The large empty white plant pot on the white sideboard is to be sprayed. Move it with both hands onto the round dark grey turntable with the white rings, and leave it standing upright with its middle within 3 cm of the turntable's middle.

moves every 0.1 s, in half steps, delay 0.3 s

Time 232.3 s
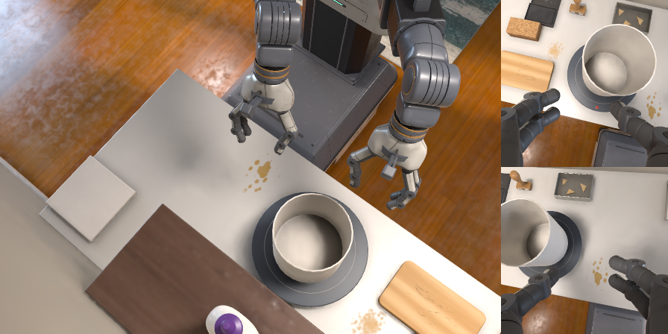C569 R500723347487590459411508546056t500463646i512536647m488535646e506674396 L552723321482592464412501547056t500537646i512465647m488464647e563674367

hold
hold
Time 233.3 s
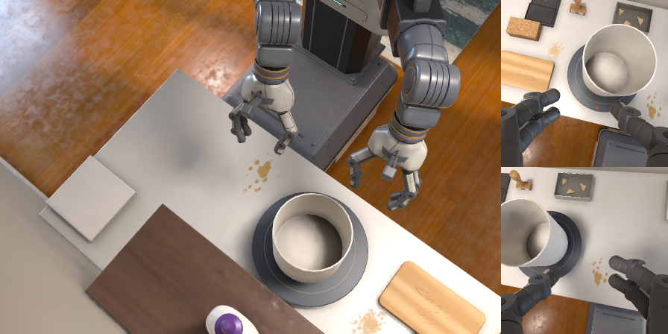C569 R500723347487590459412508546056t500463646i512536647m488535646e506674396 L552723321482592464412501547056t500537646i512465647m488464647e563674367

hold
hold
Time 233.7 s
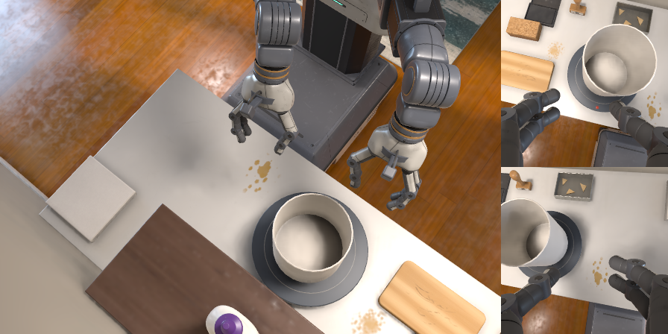C569 R500723347487590459412508546056t500463646i512536647m488535646e506674396 L552723321482592464412501547056t500537646i512465647m488464647e563674367

done
